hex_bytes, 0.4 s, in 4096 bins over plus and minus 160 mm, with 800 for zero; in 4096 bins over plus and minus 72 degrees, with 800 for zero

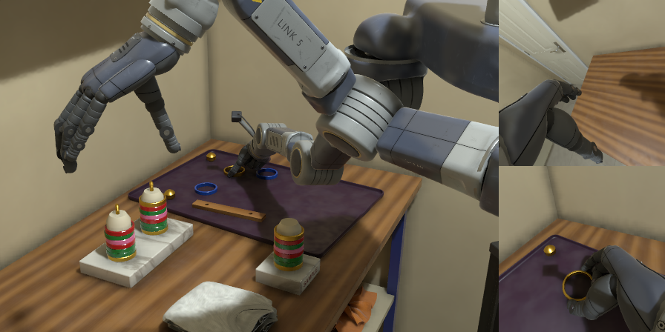R -43 702 1600, -58 79 20, 32 0 95, 36, tips 15 12 124, 15 82 125, 6 44 65, -10 41 59, -21 40 53. L -148 268 669, 0 100 0, 95 0 30, 96, tips 15 12 123, 21 -106 124, 4 -106 125, -13 -107 122, -28 -104 102. Base. Camera 721, 0 40 92, 100 1 0

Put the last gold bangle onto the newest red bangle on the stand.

90D7D56A98047FF7FBC7B80080080080080080080080D8077FA8117F87FD80C7F3800800800800800800000800800800800800800800800800800800800800800800800800800
